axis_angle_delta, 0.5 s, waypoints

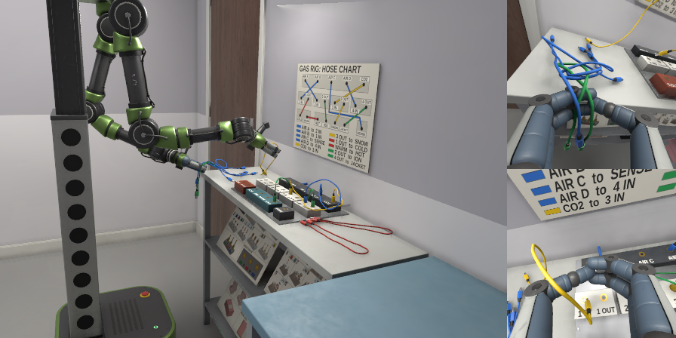R 644 -227 1008, 85 0 -53, -4 -100 -7, 0, tips 0 -4 129, 12 3 130, -12 2 131. L 427 39 890, 90 -17 -40, -10 -98 19, 0, tips 0 4 129, 12 -2 131, -12 -3 130. Base. Camera -108 -1627 1334, 41 88 -24, 91 -41 3

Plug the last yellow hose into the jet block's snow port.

right position: -0.1 0.0 -0.1; gripper: 0.0; thumb: 0.0 0.6 -0.4; index: 0.0 -0.4 -0.3; middle: 0.0 -0.6 -0.3
left position: 0.0 0.0 0.0; rotation: -0.08 -0.75 -0.66 0.2; thumb: 0.0 -0.6 -0.4; index: 0.0 0.6 -0.3; middle: 0.0 0.5 -0.3
base: 0.0 0.0 0.0
